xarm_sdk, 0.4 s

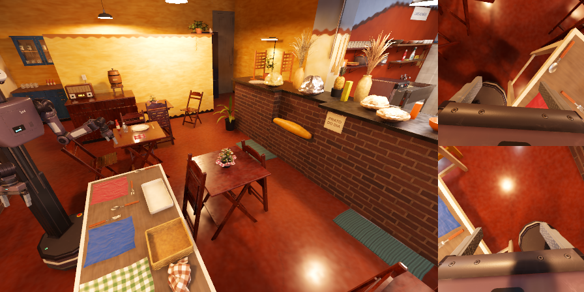R 390 -382 283, 4 -21 -98, -98 -18 0, 110. L 426 384 281, 8 21 -97, 93 -37 0, 110. Base. Camera 1619 -957 1065, -14 86 -49, 99 15 -1
right.set_servo_cartesian([389.9, -382.0, 283.0, 179.9, -12.1, -79.6])
right.set_gripper_position(850)
left.set_servo_cartesian([425.6, 384.1, 280.8, 179.8, -12.8, 68.5])
left.set_gripper_position(850)
base.move(0.0, 0.0, 0.0)

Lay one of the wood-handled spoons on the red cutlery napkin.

right.set_servo_cartesian([390.8, -381.4, 282.8, 179.8, -12.1, -79.5])
left.set_servo_cartesian([507.5, 377.6, 270.9, 179.4, -14.5, 57.9])
left.set_gripper_position(571)
base.move(0.0, -0.2, 0.0)
